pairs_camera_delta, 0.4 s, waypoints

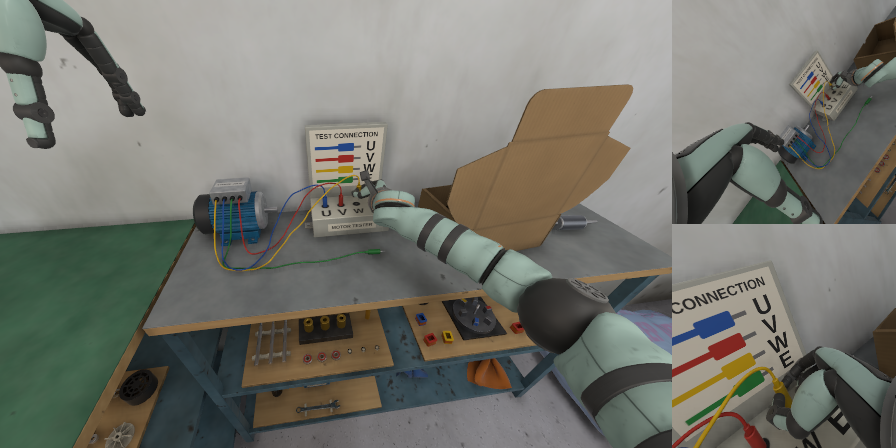R 58 -94 676, -67 -7 73, 68 -44 58, 3, tips 15 28 90, 15 48 92, 6 38 53. L -216 -95 222, 1 80 60, -3 60 -80, 81, tips 13 10 103, 18 -89 104, 3 -90 105. Base. Camera 434, -1 -80 -60

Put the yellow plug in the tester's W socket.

R: position x=-4 y=+7 z=+10 rotation rx=+2.4 ry=-1.1 rz=+1.4 grip=-3 thumb thumb_x=+1 thumb_y=+4 thumb_z=-1 index index_x=+1 index_y=-5 index_z=-2 middle middle_x=+0 middle_y=-1 middle_z=+1 | L: position x=+0 y=+0 z=+0 rotation rx=+0.1 ry=+0.0 rz=+0.0 | base forward=+0 left=+0 turn_left=+0.0
